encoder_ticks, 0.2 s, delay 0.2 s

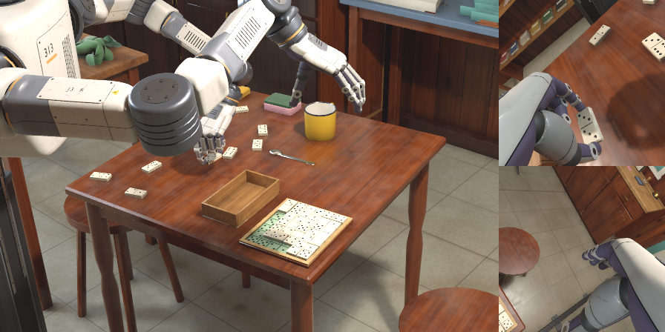R joints 90 14 -76 86 -126 91 -113, 624 17 375, 0 0 -100, 100 0 0, 96, tips 15 -12 123, 21 106 124, 4 106 125, -13 107 122, -28 104 102. L joints 22 76 -53 99 108 -73 -113, 320 379 53, 1 1 -100, 52 85 1, 30, tips 15 -14 125, 16 -74 125, 7 -43 68, -9 -40 61, -21 -40 55. Torso joints 737. Base. Camera 687 -1289 983, -14 86 -49, 99 13 -5
3071,2204,1186,3024,614,3082,764,96,15,-12,123,21,106,124,4,106,125,-13,107,122,-28,104,102,2298,2910,1445,3174,3275,1213,763,30,15,-14,125,16,-74,125,7,-43,68,-9,-40,61,-21,-40,55,737,0,0,2048

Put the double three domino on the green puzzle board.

3072,2205,1187,3024,615,3082,764,96,15,-12,123,21,106,124,4,106,125,-13,107,122,-28,104,102,2446,2732,1422,3165,3161,1150,981,15,16,-26,123,17,-62,123,7,-43,64,-10,-40,58,-21,-40,53,736,0,0,2048
